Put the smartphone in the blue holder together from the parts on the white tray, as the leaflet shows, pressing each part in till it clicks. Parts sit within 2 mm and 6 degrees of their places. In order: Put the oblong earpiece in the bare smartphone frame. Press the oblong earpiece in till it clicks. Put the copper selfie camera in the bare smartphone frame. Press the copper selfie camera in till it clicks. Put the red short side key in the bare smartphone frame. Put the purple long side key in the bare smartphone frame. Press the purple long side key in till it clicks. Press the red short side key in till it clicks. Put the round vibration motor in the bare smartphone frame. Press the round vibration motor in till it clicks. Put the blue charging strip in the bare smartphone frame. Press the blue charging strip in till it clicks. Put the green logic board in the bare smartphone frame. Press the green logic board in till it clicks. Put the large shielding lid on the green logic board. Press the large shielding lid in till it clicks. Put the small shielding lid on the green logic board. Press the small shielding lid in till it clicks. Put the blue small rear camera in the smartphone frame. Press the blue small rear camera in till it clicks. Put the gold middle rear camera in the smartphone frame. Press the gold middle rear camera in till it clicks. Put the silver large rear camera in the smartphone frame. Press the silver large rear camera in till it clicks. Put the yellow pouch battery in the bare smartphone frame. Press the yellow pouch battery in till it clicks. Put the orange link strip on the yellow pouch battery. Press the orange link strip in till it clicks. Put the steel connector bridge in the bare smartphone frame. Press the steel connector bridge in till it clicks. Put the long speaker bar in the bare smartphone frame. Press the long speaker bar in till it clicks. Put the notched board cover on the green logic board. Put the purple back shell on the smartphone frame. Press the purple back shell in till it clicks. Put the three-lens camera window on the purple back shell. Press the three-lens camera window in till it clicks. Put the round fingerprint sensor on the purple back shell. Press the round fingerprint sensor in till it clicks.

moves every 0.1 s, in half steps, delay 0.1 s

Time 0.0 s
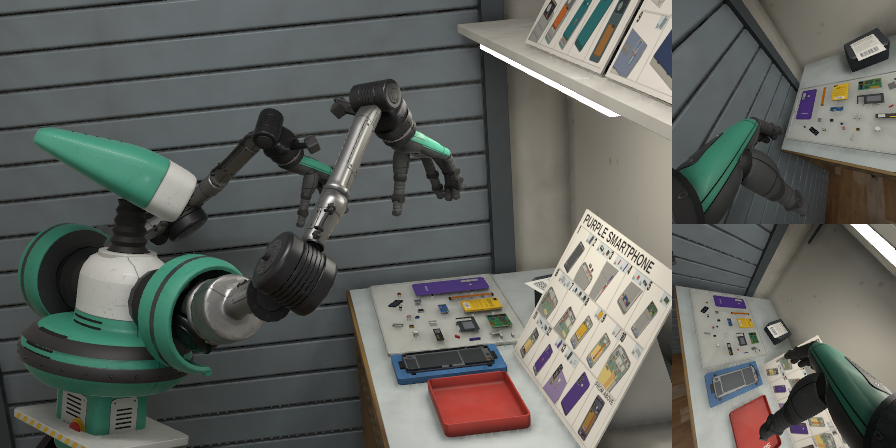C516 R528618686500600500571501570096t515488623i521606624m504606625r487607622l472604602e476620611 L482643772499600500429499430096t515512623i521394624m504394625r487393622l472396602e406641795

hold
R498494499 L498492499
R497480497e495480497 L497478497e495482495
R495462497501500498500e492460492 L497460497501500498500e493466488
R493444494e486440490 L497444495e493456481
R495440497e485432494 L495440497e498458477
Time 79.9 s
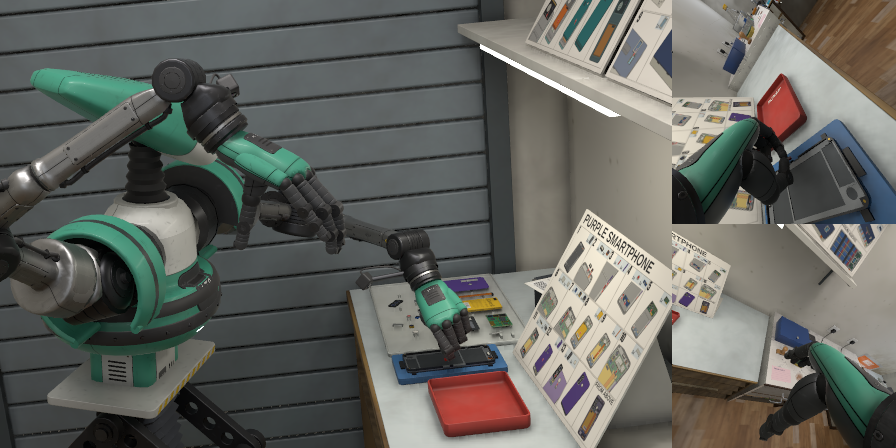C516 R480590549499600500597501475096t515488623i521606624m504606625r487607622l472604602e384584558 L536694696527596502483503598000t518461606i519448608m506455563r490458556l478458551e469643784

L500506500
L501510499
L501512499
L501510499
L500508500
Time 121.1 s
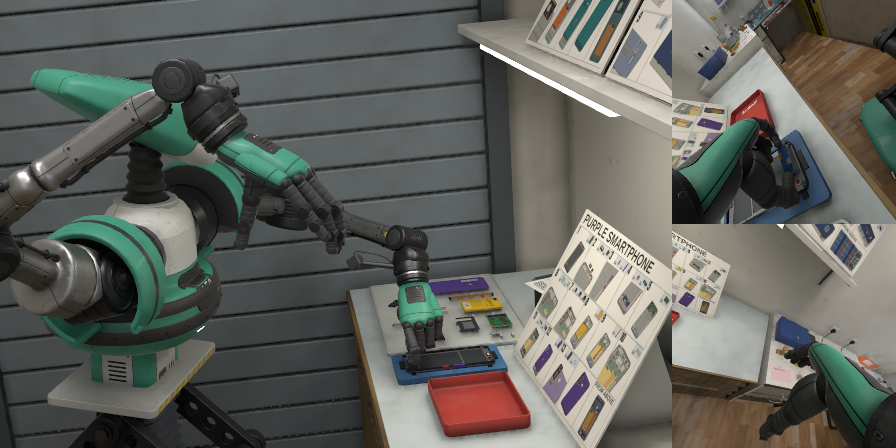C516 R480590549499600500597501476096t515488623i521606624m504606625r487607622l472604602e384584558 L520696702500600499493501600025t516481607i517426608m506455564r490458558l479459552e465640787

hold
L500502500
L499508499
L499510499500498500500
L500508500
L500506500
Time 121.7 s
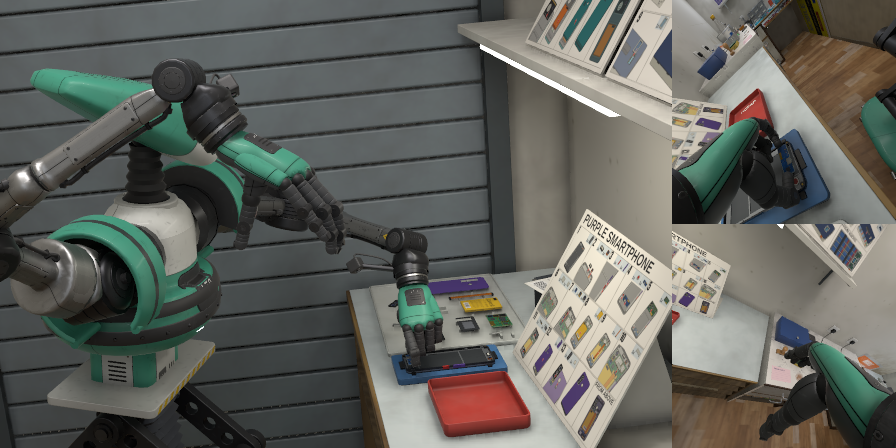C516 R480590549499600500597501475096t515488623i521606624m504606625r487607622l472604602e384584558 L520697702500600499493501600025t516481607i517426608m506455564r490458558l479459552e465641787

hold
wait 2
Lt500498500i500502500
Lt500501500i500501500
Lt499501500i500499500
Lt499502500i500498499
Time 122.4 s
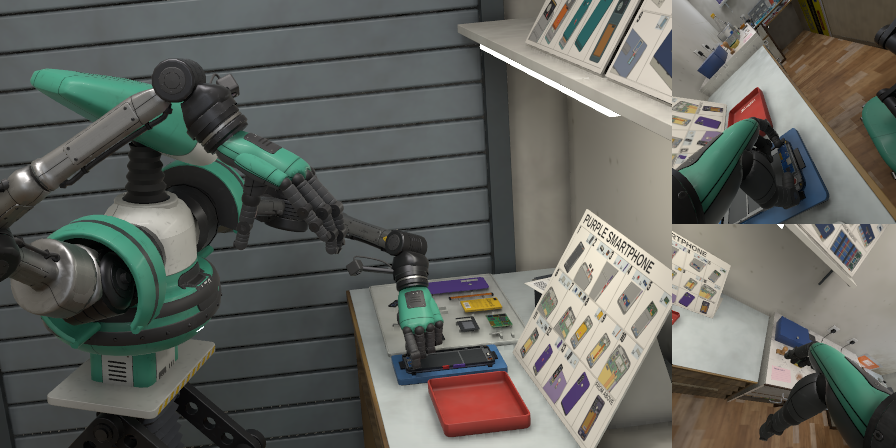C516 R480590549499600500597501475096t515488623i521606624m504606625r487607622l472604602e384584558 L520698702500600499493501600026t516481607i517426608m506455564r490458558l479459552e465641787

Lt500503501i500496500m500500501r500500501l500500501
Lt500507507i499492507m500501505r500500502l500501504
Lt499505505i498493507m500500506r500503504l500501503
Lm500500506r500503504
Lt497503502i498493503m500500505r500502503l500500502
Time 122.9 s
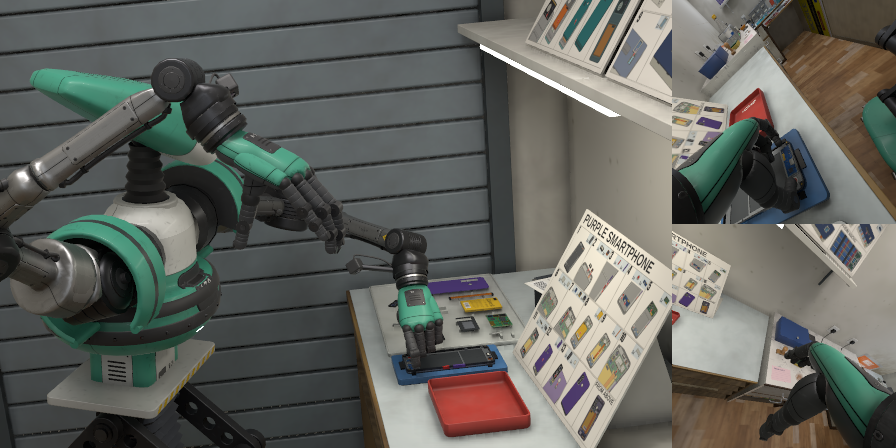C516 R480590549499600500597501476096t515488623i521606624m504606625r487607622l472604602e384584558 L520697702500600499493501600033t515487612i516422612m506456570r490460561l478460555e465641788

L500508500t500502501i498492503r500500502
L500504500i499491503r500500502
L500496500m500500501l500500502
L501488499t501495494i500500495r500499502l501501503
L503482497t501494494
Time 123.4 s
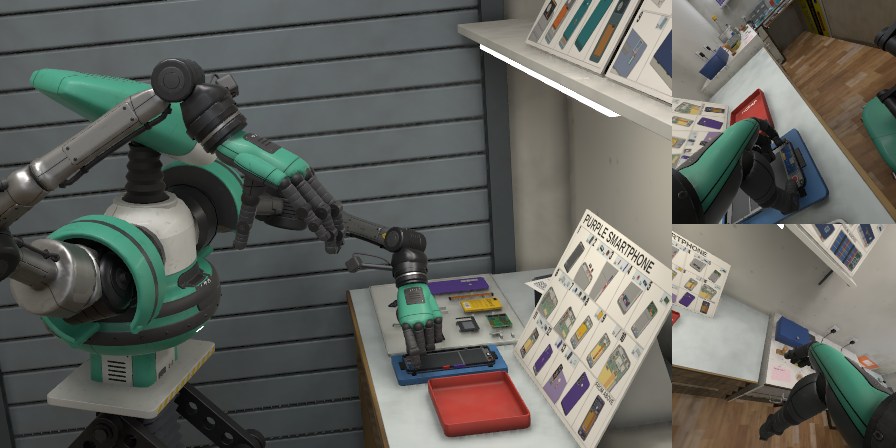C516 R480590549499600500597501476096t515488623i521606624m504606625r487607622l472604602e384584558 L520696702500600499493501600037t515489613i515419614m506456574r490461564l478460558e465640788

L506480497501498499500i501504494
L504480498t501496498i501504498
L501486501503500500500t501495499i501504499
Li501505500
L500498500500500500500t500497500i500505500
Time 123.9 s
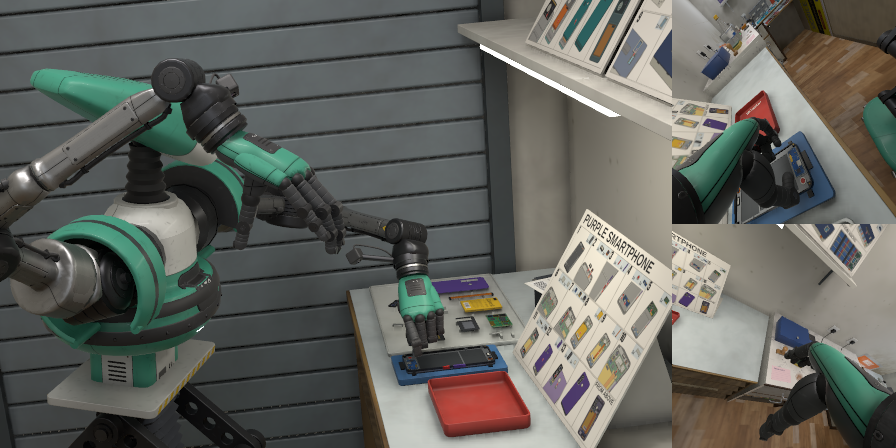C516 R480590549499600500597501475096t515488623i521606624m504606625r487607622l472604602e384584558 L521692702500600500492500600024t516480606i517425608m506456574r491460566l479461560e466639788

Lt500498500i500505500
Li500505500
Li501505500
Lt501497500i501505500
Lt501496500i501505500
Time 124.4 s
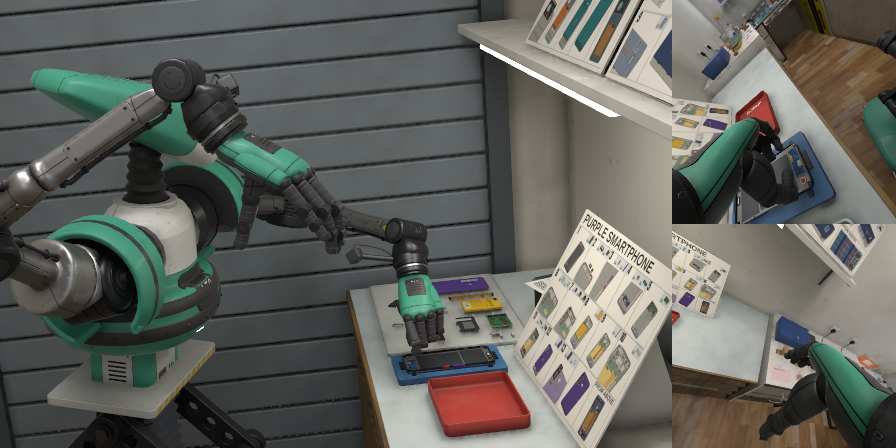C516 R480590549499600500597501475096t515488623i521606624m504606625r487607622l472604602e384584558 L521692701500600500492500600017t517477606i517433608m506456574r491460566l479461560e466639788

Li500505500
Lt500496500i500505500
Lt500497500i500505500
Lt500497500i501505500
Lt500496500i500505500
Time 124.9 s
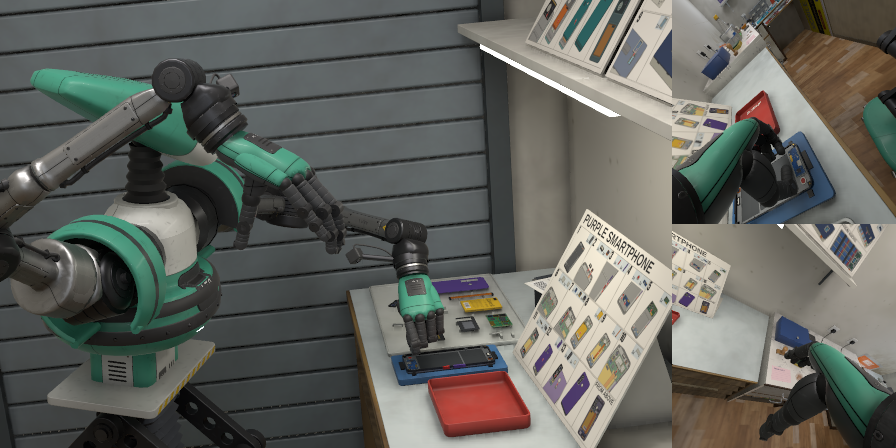C516 R480590549499600500597501475096t515488623i521606624m504606625r487607622l472604602e384584558 L521692701500600500492500600008t517471607i518441608m506456574r491460566l479461560e466639788

Lt500496500i500505500
L501504499t500496500i500505500
L501514499t500496500i501505500
L500526497t500496500
L500528497t500496500
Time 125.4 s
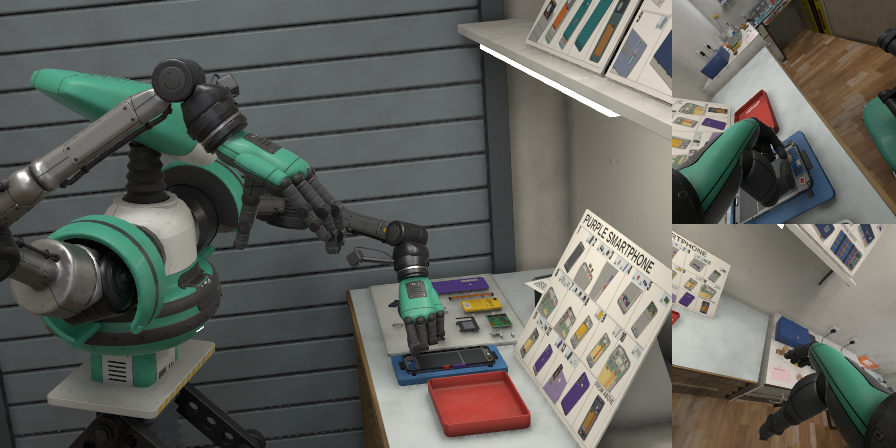C516 R480590549499600500597501475096t515488623i521606624m504606625r487607622l472604602e384584558 L521694701500600500492500600000t517465607i519448608m506456574r491460566l479461560e466640787

L500526497t500496500
L501518499t500496500
L501514499t500495499
L500510500t500499499i500502499
L500510500t500498498i500503498m500500498r499499498l500500498
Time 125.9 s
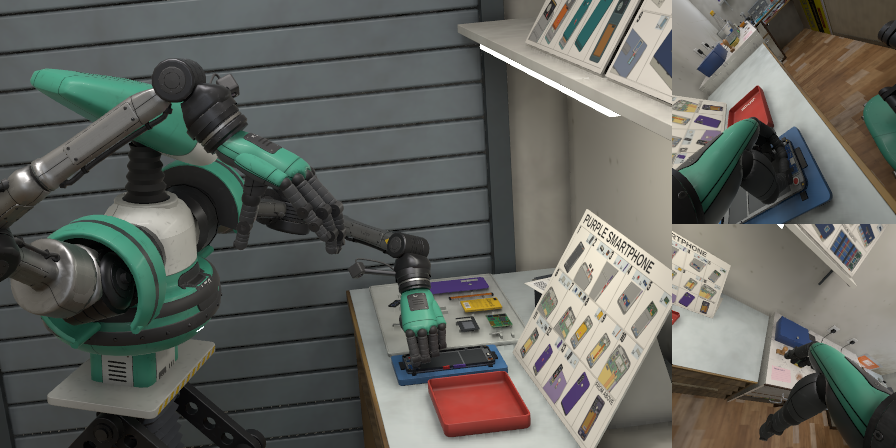C516 R480590549499600500597501476096t515488623i521606624m504606625r487607622l472604602e384584558 L521699701500600500492500600000t517460607i520449608m506456574r491460566l479461560e466642786

L499508501501500501500t501496498i501504498m500500497r500500497l500500497
Lt501496498m500500497r500500497
Lm500500497r500500497l501500497
Lm500500497r500500497
L499504501m500500497r500500497l501499498
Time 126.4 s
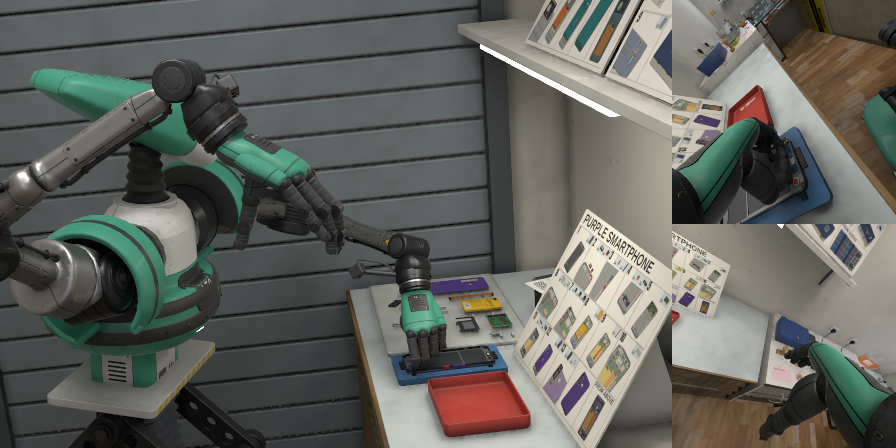C516 R480590549499600500597501475096t515488623i521606624m504606625r487607622l472604602e384584558 L521700701500600500492500600000t517460606i520450607m506456570r490460562l479461556e466643786

L499496501m500500497l500499498
L499486501m500500497r500499498
L499474501m500500497l500499498
L499466501m500499498
L499466501r499499499l500499499
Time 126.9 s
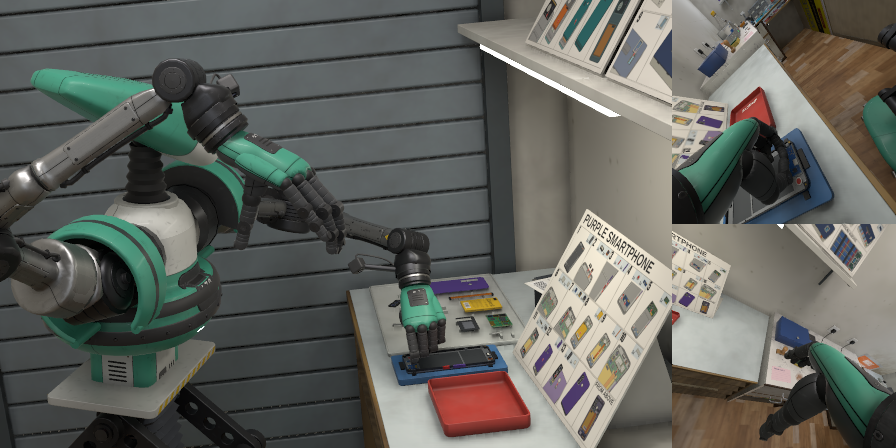C516 R480590549499600500597501476096t515488623i521606624m504606625r487607622l472604602e384584558 L521696701500600500492500600000t517460606i520450608m506456565r491459558l479459553e466642787

L500472500
Lr499499499
Lt500498499i499502499r500499500
Lm500501502r500500501l500501501
Lt501499499i500501499r500500502l500501502
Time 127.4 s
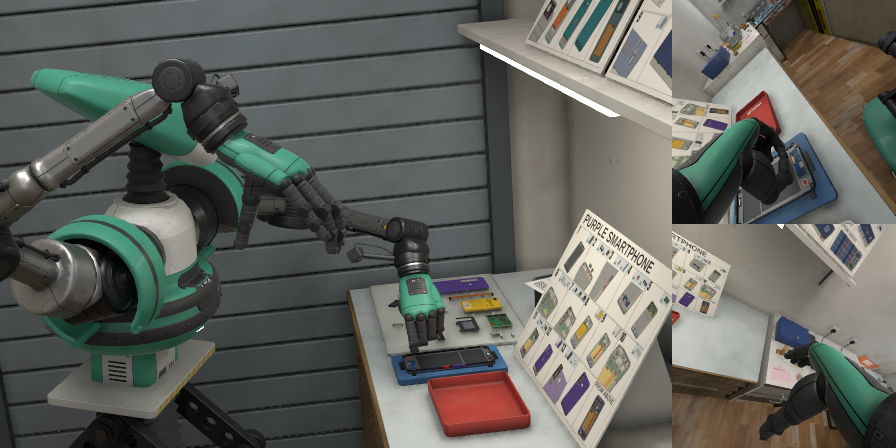C516 R480590549499600500597501475096t515488623i521606624m504606625r487607622l472604602e384584558 L521692701500600500492500600000t517460606i519450608m506455565r490458558l478459552e466640787

L500494500m500501503
L500480500l501500501
L500466500t500498499r500500501
L499454499
L497448500
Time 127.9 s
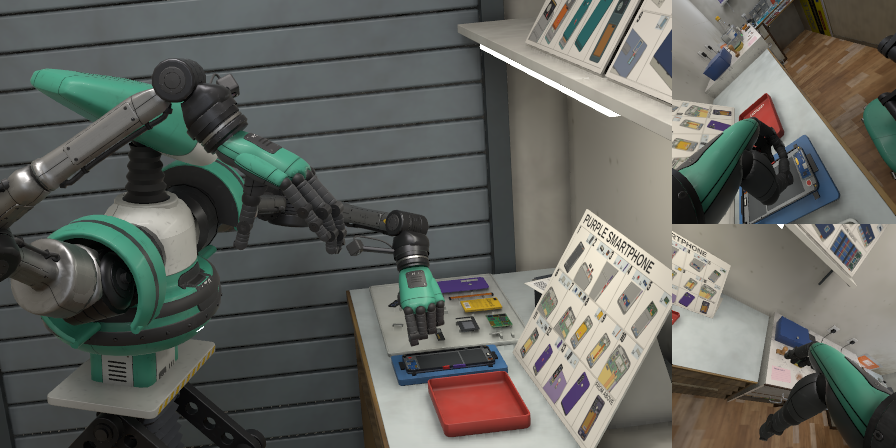C516 R480590549499600500597501475096t515488623i521606624m504606625r487607622l472604602e384584558 L521687701500600500492500600000t517461606i520449607m506456568r490458560l479459554e466639787

L500450500
L501462501
L500478500
hold
hold
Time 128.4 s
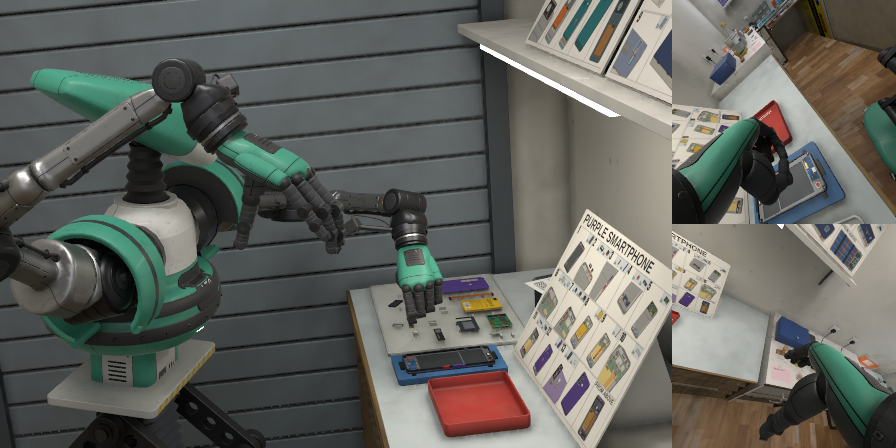C516 R480590549499600500597501475096t515488623i521606624m504606625r487607622l472604602e384584558 L521678701500600500492500600000t517461606i520449607m506456568r490458560l479459554e467637787

L496478513
L493456529
L483452560
L474466588
L470480605
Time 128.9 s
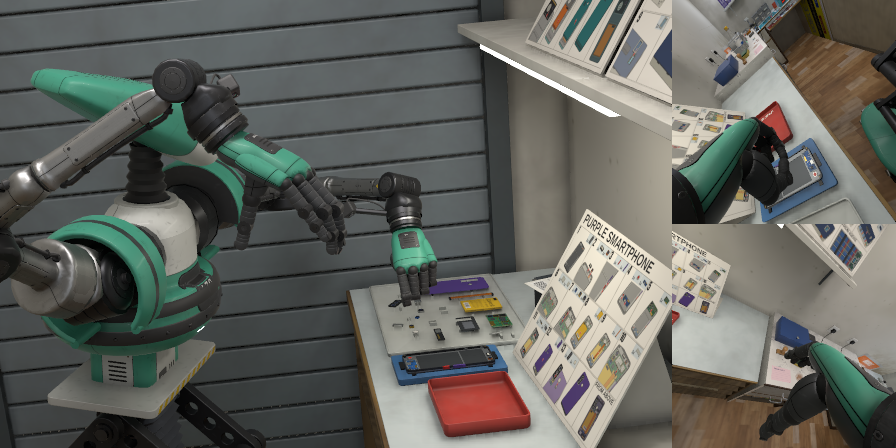C516 R480590549499600500597501476096t515488623i521606624m504606625r487607622l472604602e384584558 L519671709500600500492500600000t517461606i520449607m506456568r490458560l479459554e463631791

L468488609
L468494609
L470496608e421420504
L472498605e431446499
L473500598
